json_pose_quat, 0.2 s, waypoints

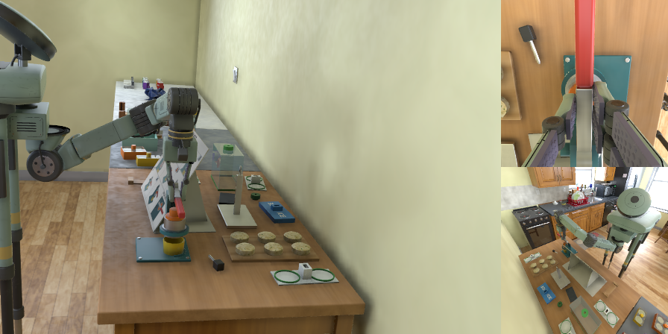R 564 -447 187, 0 0 -100, -100 8 0, 16. Base. Camera 305 -1812 669, 30 91 -27, 95 -29 9
{"arm": {"position": [0.564, -0.447, 0.187], "rotation": [0.000, 0.679, -0.734, 0.000], "gripper": 0.016}, "base": [0.000, 0.000, 0.000]}

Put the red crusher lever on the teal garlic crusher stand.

{"arm": {"position": [0.565, -0.443, 0.184], "rotation": [0.000, 0.679, -0.734, -0.001], "gripper": 0.000}}
